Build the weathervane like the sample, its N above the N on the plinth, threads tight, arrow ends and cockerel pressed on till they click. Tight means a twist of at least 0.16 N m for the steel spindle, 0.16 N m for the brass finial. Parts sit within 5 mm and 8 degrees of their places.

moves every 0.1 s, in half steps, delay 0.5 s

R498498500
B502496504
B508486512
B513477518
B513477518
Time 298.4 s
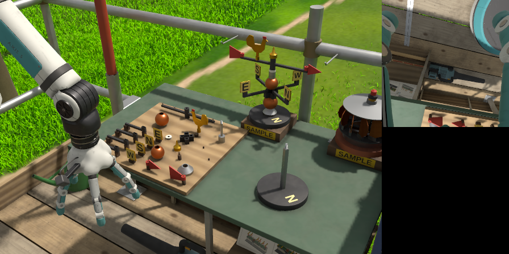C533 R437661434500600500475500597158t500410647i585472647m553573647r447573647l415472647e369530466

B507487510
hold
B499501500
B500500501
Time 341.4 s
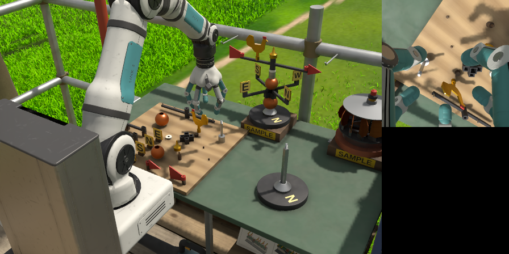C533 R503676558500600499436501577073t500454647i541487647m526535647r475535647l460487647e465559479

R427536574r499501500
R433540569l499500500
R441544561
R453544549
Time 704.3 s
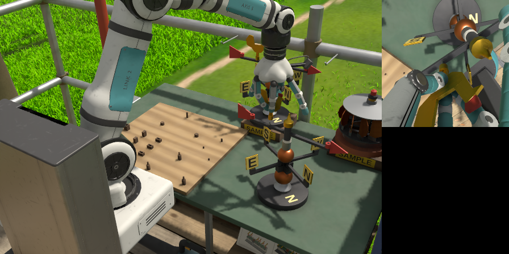C533 R550650508499600496431496428002t500491647i592470644m506506649r494508647l410471645e473551454

R498506498t501509495
R498508498500498500500t501509495
R500508498t501509495
R500510498t501509495
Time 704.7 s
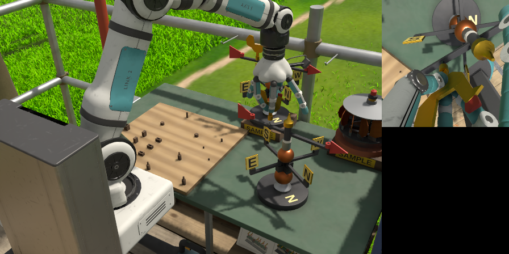C533 R550650509500600494435495424002t500491647i592470644m506506649r494508647l410471645e473551455

R499510496t501509495
R499510496t501509495
R500510498t501509495
R498508498t501509495
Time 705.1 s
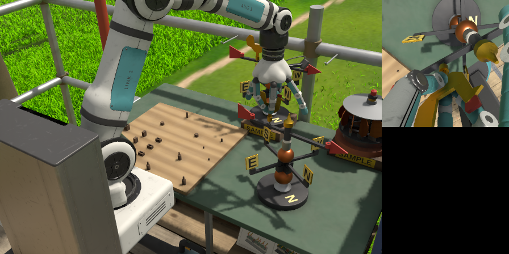C533 R550652509500600493437494423002t500491647i592470644m506506649r494508647l410471645e473552455

Rt501509495
Rt501509494
Rt501509494
Rt501509495
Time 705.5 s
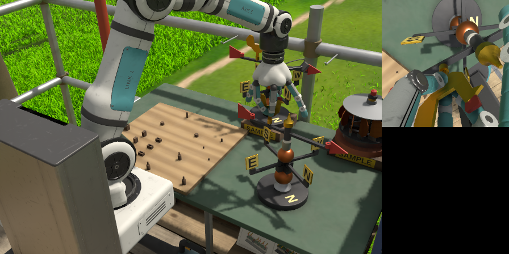C533 R550654509500600493437494422002t500491647i592470644m506506649r494508647l410471645e474552455

R497500495t501509495
R494500491t501510495m492490493r506493495
R491500487t502510495r505493495
R489500486t502510495
R491500487t502509495
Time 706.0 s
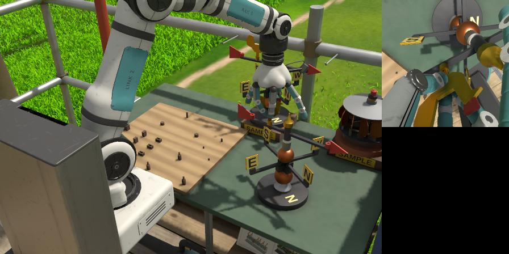C533 R550655509500600493437494423002t500491646i592470644m506506649r494508647l410471645e474552456

Rt502509495
Rt502509494
Rt502509494
Rt502509495
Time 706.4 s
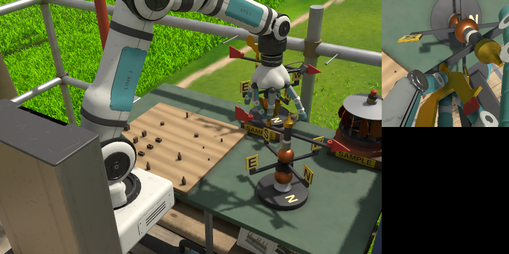C533 R548655507500600493437495422002t500492647i592470644m506506649r494508647l410471645e472551454

Rt502518488i501500499m487482486r512485487l497499498
Rt502530475i502500498m480473474r518476476
Rt502537466i501500499m476468465r522471468l498499499
Rt502536466i499500500m476468465l501500500
Rt502535467i497501501l503501501
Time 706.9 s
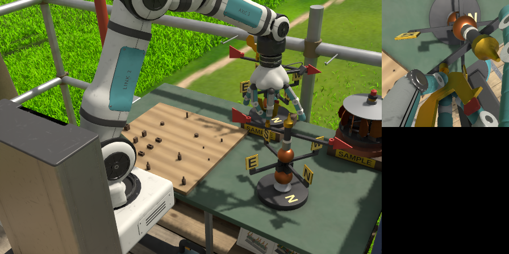C533 R548655506500600493437494422002t500491646i592470644m506506649r494508647l410471645e472551454

Rt502535467i497501502m476468464
Rt502535467
Rt502535467
Rt502535467l501500500
R500504498t502535467i499500500
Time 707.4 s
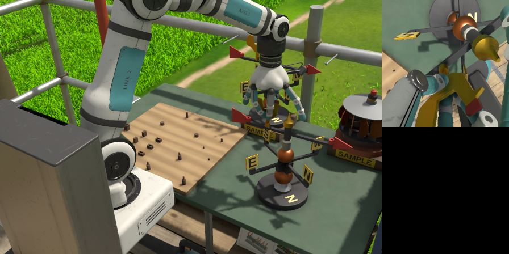C533 R548655506500600493437494423000t500493645i592470643m505505648r495507646l408470644e472551454

R500510498t502535468
R499516496t502535468
R497524496t502535468
R497528496t502535468
R497534496t500536465m476468465r520472470
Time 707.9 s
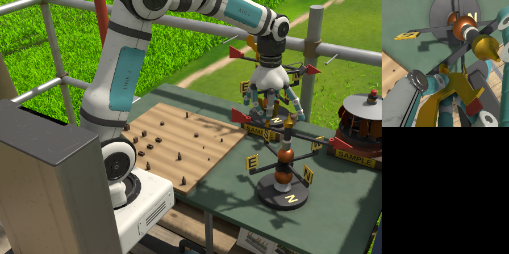C533 R548655506500600493437494423000t500493645i590471645m505505648r495507646l411471645e472551454

R499536494
hold
hold
R496526493
